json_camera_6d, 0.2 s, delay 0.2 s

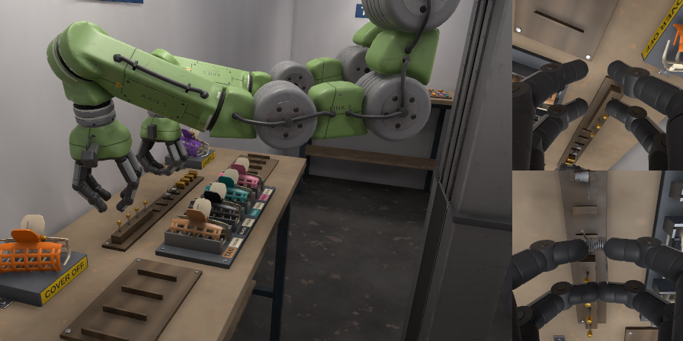R -232 9 1029, -5 94 35, 96 14 -22, 10, tips 18 -14 131, 18 13 131, -18 6 128, -18 -6 128. L -251 49 729, 0 86 51, -99 5 -9, 15, tips 19 15 146, 18 -16 147, -18 -16 147, -18 16 147. Base. Camera 1333, 4 -94 -35
{"right": {"position": [-0.232, 0.009, 1.029], "rotation": [0.258, -0.323, 0.910, 0.965, 0.139, -0.224], "gripper": 0.010, "thumb": [0.018, -0.014, 0.131], "index": [0.018, 0.013, 0.131], "middle": [-0.018, 0.006, 0.128], "ring": [-0.018, -0.006, 0.128]}, "left": {"position": [-0.251, 0.049, 0.729], "rotation": [0.102, 0.506, -0.857, -0.995, 0.049, -0.089], "gripper": 0.015, "thumb": [0.019, 0.015, 0.146], "index": [0.018, -0.016, 0.147], "middle": [-0.018, -0.016, 0.147], "ring": [-0.018, 0.016, 0.147]}, "base": [0.000, 0.000, 0.000]}

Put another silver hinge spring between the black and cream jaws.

{"right": {"position": [-0.156, 0.013, 0.978], "rotation": [0.257, -0.327, 0.909, 0.965, 0.131, -0.226], "gripper": 0.000, "thumb": [0.018, -0.008, 0.128], "index": [0.018, 0.003, 0.126], "middle": [-0.018, 0.002, 0.126], "ring": [-0.018, -0.002, 0.126]}, "left": {"position": [-0.251, 0.049, 0.729], "rotation": [0.102, 0.506, -0.857, -0.995, 0.050, -0.089], "gripper": 0.015, "thumb": [0.019, 0.016, 0.146], "index": [0.018, -0.016, 0.147], "middle": [-0.018, -0.016, 0.147], "ring": [-0.018, 0.016, 0.147]}, "base": [0.000, 0.000, 0.000]}
